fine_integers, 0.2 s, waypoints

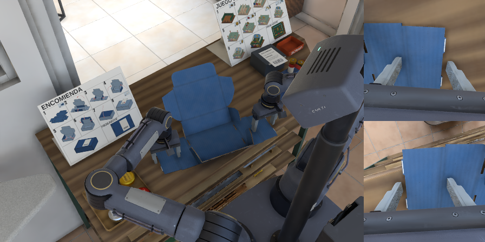R 378 -313 17, 1 6 -100, 17 98 6, 80. L 484 87 18, -2 -5 -100, 35 94 -5, 80. Base. Camera -222 480 1150, 55 -36 -76, -59 -81 -3
37833,-31329,1704,2669,31268,904,7952,48371,8682,1823,-5510,-30831,833,7987,0,0,0

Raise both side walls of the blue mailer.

37931,-31018,1271,2649,31258,894,7952,48296,8384,1425,-5490,-30842,846,7987,7,3,0
